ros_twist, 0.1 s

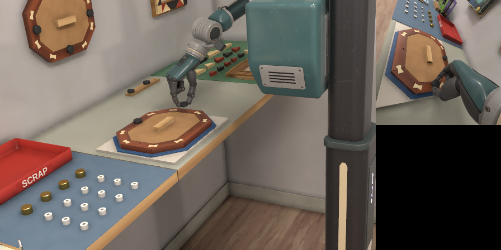R 418 -76 59, 1 3 -100, 50 86 3, 10, tips 15 30 124, 15 65 125, 7 45 63, -11 42 56, -22 42 51. Base. Camera -379 1159 577, 50 -78 -38, -86 -50 -9

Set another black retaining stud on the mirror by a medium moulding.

twist: {linear: {x: -0.009, y: 0.000, z: -0.013}, angular: {x: 0.00, y: 0.00, z: 0.00}}
gripper: {position: 0.000}
thumb: {thumb_x: 0.000, thumb_y: 0.000, thumb_z: 0.000}
index: {index_x: 0.000, index_y: 0.000, index_z: 0.000}
middle: {middle_x: 0.000, middle_y: 0.000, middle_z: 0.000}
ring: {ring_x: 0.000, ring_y: 0.000, ring_z: 0.000}
little: {little_x: 0.000, little_y: 0.000, little_z: 0.000}
cmd_vel: {linear: {x: 0.000, y: 0.000}, angular: {z: 0.00}}
